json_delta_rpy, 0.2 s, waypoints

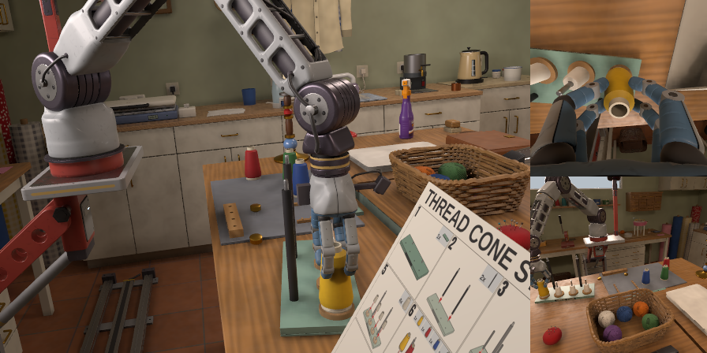R 675 -437 105, 0 -1 -100, -6 -100 1, 27, tips 18 -21 146, 18 22 146, -18 23 147, -18 -22 147. Base. Camera 500 -1141 458, 10 96 -27, 99 -13 -8

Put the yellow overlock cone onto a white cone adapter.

{"arm": {"position": {"x": 0.0, "y": 0.0, "z": 2.0}, "rotation": {"roll": 0.1, "pitch": 0.3, "yaw": 0.0}, "grip": 0.34, "thumb": {"thumb_x": 0.0, "thumb_y": -11.0, "thumb_z": 0.0}, "index": {"index_x": 0.0, "index_y": 10.0, "index_z": 0.0}, "middle": {"middle_x": 0.0, "middle_y": 9.0, "middle_z": 0.0}, "ring": {"ring_x": 0.0, "ring_y": -10.0, "ring_z": 0.0}}, "base": {"forward": 0.1, "left": 0.1, "turn_left": 0.0}}
